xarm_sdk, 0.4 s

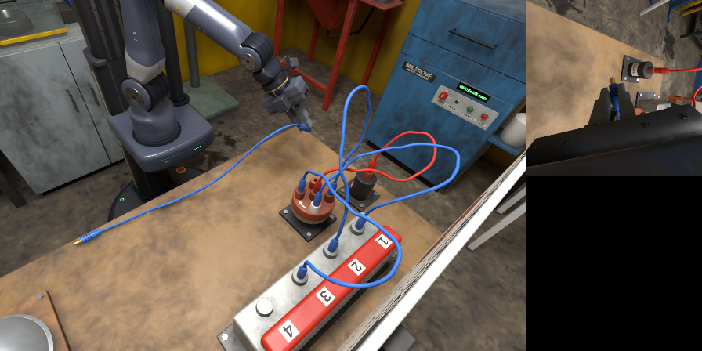R 501 235 158, 54 36 -76, 66 38 65, 14. Base. Camera 886 -295 661, -47 48 -74, 66 75 7
arm.set_servo_cartesian([500.7, 235.2, 158.4, 139.6, -1.9, 121.2])
arm.set_gripper_position(111)
base.move(0.0, 0.0, 0.0)

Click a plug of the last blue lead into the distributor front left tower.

arm.set_servo_cartesian([536.4, 207.2, 168.9, 144.8, 14.3, 125.4])
arm.set_gripper_position(3)
base.move(-0.1, 0.0, 0.0)
